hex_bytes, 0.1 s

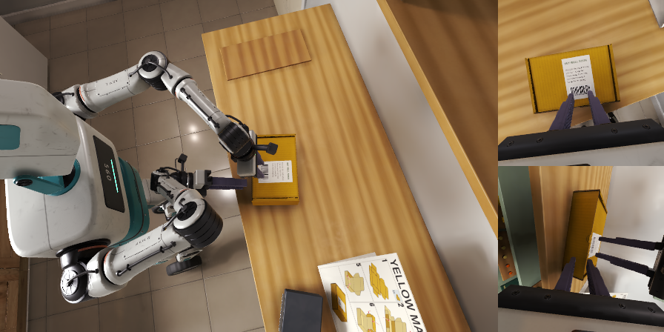R -95 917 245, 90 42 6, 42 -91 2, 28. L -31 887 288, 21 98 0, -1 0 -100, 34. Base. Camera 1852, -7 94 32, 100 8 0

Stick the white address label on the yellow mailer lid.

73D89C7E288B7E780E9B98127457538008008009B7800800800
